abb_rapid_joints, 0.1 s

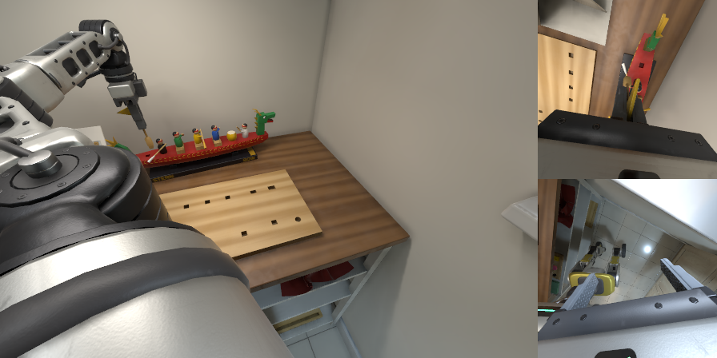R joints -8 134 49 115 -36 96 -146, 279 -210 404, 0 0 -100, 30 -95 0, 110. L joints 91 109 -79 63 -95 101 -64, 150 729 200, 1 -1 -100, 30 95 -1, 5. Torso joints 480. Base. Head 52 42. Camera 92 66 481, 47 59 -66, 78 -62 0
T_ROB_R: MoveAbsJ [-8.4,133.8,49.0,115.5,-35.6,96.1,-145.5], vmax, fine, tool0;
T_ROB_R: g_MoveTo 110.0;
T_ROB_L: MoveAbsJ [91.1,109.1,-78.6,62.6,-95.3,101.1,-64.4], vmax, fine, tool0;
T_ROB_L: g_MoveTo 4.7;
Set_torso [480.0];
Set_base [0.0,0.0,0.0];
Set_head [51.6,41.6];

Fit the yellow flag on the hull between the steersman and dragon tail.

T_ROB_L: MoveAbsJ [89.3,105.1,-79.8,49.2,-96.0,97.2,-73.4], vmax, fine, tool0;
T_ROB_L: g_MoveTo 0.0;
